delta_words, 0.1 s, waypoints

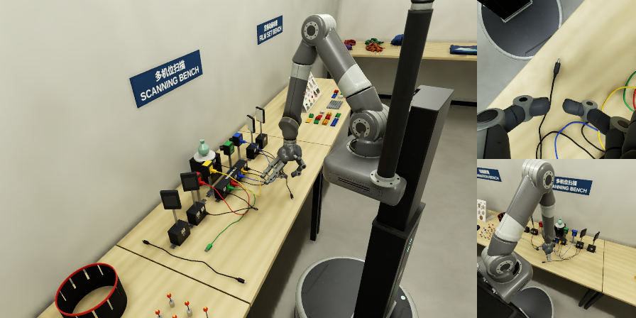R 178 860 1195, -2 100 -9, -97 -4 -24, 17, tips 0 -21 158, 30 125 157, 0 19 160, -30 125 157. Base. Camera 956, -4 52 85, 100 8 0

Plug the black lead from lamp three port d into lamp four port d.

R right 3 down 32 near 18 cw 3 tipright 1 close 1t500500500i500499500m500500500r500500500 B500500500
